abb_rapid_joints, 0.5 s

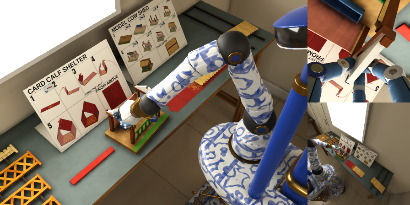R joints -39 19 5 122 -74 27 11, 491 264 156, 62 2 -78, -11 99 -6, 3, tips 0 -14 146, 4 5 145, -6 5 145. Torso joints 513. Base. Camera -184 803 1207, 45 -49 -75, -73 -68 0
MoveAbsJ [-38.9,19.1,4.9,121.9,-74.3,26.9,10.7], vmax, fine, tool0;
g_MoveTo 3.1;
Set_thumb [0.0,-14.2,146.1];
Set_index [4.4,4.7,144.9];
Set_middle [-6.5,4.6,144.6];
Set_torso [513.2];
Set_base [0.0,0.0,0.0];

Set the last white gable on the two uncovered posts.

MoveAbsJ [-39.7,20.2,4.1,122.4,-77.6,26.3,14.4], vmax, fine, tool0;
g_MoveTo 0.0;
Set_thumb [0.0,-1.9,140.0];
Set_index [-7.4,-4.3,136.7];
Set_middle [6.2,-4.1,136.1];
Set_base [0.0,0.1,0.0];
